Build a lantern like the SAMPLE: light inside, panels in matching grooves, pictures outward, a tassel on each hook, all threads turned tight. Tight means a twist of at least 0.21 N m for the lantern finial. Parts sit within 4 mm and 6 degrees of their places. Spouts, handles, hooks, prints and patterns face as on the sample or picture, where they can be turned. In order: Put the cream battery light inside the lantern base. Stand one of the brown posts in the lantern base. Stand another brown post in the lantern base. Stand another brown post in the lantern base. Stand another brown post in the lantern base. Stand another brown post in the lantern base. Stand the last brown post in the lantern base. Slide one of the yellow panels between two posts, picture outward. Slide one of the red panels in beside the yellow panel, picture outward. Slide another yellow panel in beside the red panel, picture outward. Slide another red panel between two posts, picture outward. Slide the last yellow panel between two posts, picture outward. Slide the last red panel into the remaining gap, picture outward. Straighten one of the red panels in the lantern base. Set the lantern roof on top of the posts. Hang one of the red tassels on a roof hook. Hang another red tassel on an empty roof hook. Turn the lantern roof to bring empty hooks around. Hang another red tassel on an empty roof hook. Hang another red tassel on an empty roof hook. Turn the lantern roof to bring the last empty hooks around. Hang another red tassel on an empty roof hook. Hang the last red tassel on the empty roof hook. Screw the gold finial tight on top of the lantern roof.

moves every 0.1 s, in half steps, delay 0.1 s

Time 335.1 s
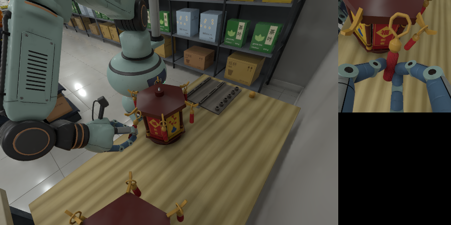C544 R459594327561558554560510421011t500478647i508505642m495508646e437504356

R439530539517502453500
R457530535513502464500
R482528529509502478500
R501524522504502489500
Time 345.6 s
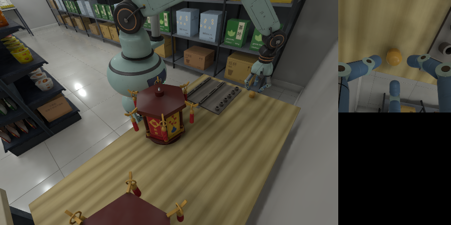C544 R606629420500600500444500583046t500469647i526515646m473516646e545507427

R502538500
R500538500
R500532500
R500518500
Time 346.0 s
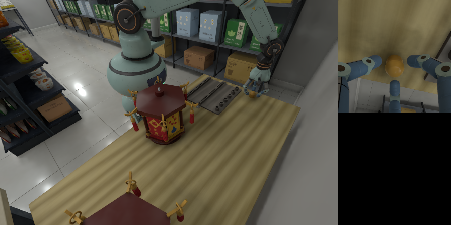C544 R607637420499600500444500583046t500469647i526515646m473516646e547513427

hold
hold
R500500500
Rt500505500i496498500m504498500
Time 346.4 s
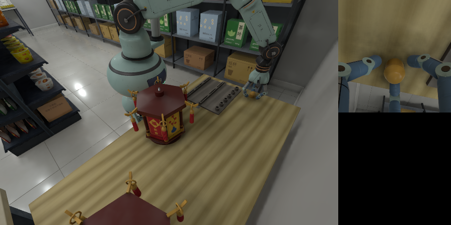C544 R607639420500600500444500583046t500469647i526515646m473516646e547513427

hold
Rt500505500i496498500m504498500
Rt500505500i496498500m504498500
Rt500505500i496498500m504498500
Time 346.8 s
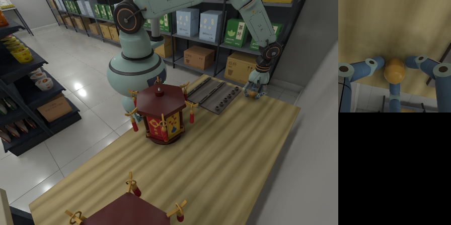C544 R607639420500600500444500583037t500474646i523513646m477514646e547513427

Rt500505500i496498500m504498500
Rt500505500i496498500m504497500
Rt500505500i496498500m504497500
Rt500499500i498499500m501499500
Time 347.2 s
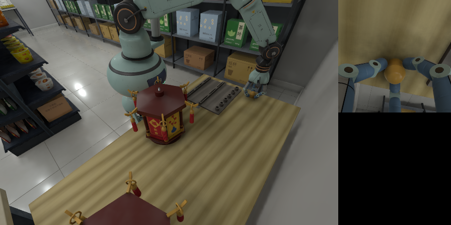C544 R607639420500600500444500583027t500479647i519511647m481511647e547513427

Rt500503498i496497498m504498498
Rt500506497i492495496m508495496
Rt500510496i489494494m511494494
R500496500m510494495
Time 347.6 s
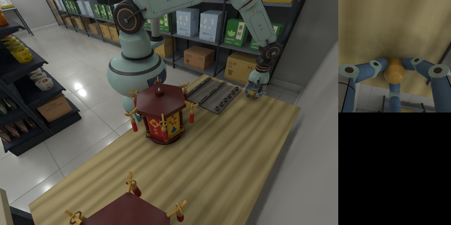C544 R607639420500600500444500583025t500480646i518510646m482511646e547514427

R498476498i490494495
R491452495
R472434488500504500500
R448426479500508500500
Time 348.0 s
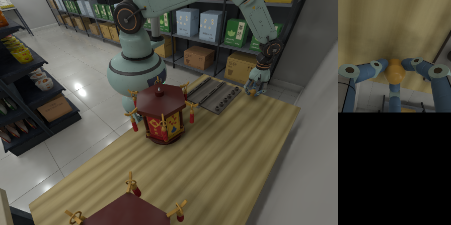C544 R605632419500600500445500583024t500480646i517510646m482510646e544504426

R435424473500510500500
R429426472500510500500
R425426469500510502500
R425430469500510502500
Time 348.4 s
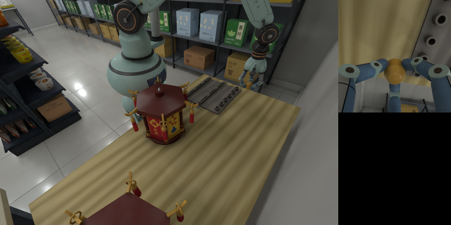C544 R591615413501600500451501587024t500480646i517510646m482510646e533484423

R420434465500512502500
R416442466500512502500
R412448464500512502500
R409456461500512502500
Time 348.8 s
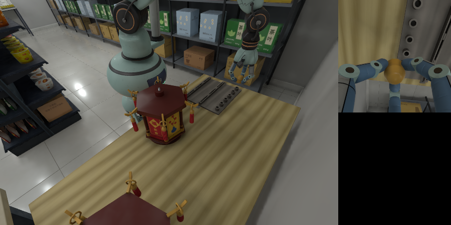C544 R573601406501600500459500591024t500480646i517510646m482510646e518469420

R407464459500510502500
R405468461500510502500
R403470460500512502500
R403470460500512502500
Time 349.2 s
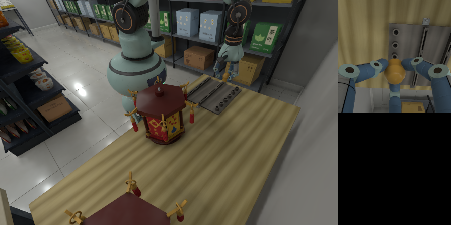C544 R552593397501600500467500594024t500480646i517510646m482510646e504459417

R405470461500512502500
R405470459500512502500
R403470458498512502500
R403470460498510502500
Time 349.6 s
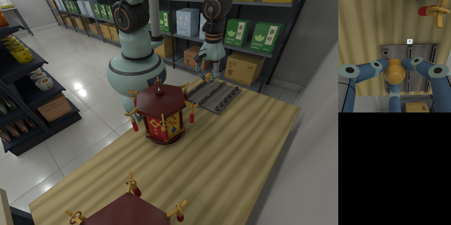C544 R531587388501600501476500597024t500480646i517510646m482510646e489452417

R405472461500510502500
R405472459500512502500
R405470459500512502500i491493496
R405470459498512502500
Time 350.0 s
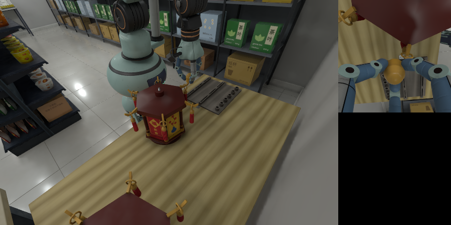C544 R510581380501600501484499599024t500480646i516511646m483511646e476447420

R409472461498510502500
R420476463500508502500i493493496m507492496
R441486472500506502500
R465500483498504502500
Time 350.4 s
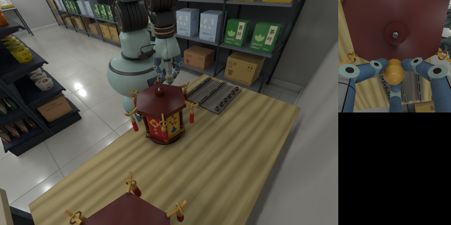C544 R491575372501600501491499600024t500480646i516510646m483511646e469445423

R485504492
hold
Ri494492496m507492496
hold
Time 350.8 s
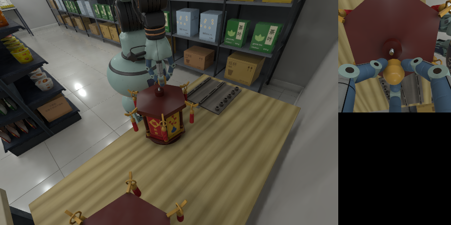C544 R488575371500600500492500600024t500480647i516510646m483511646e469445422

hold
R493502493500502500500
R486504484
R483504482m506492497
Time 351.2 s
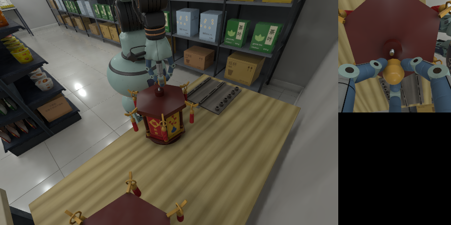C544 R487576370500600500493500600024t500479647i516509646m483511646e469446421

R486506486
R493508491
R497510496
R500512500
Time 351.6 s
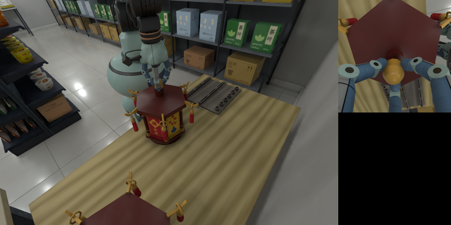C544 R485577367500600500493500600024t500479647i516509646m483510646e469446418

R500514500i495493497m505492496
hold
hold
hold
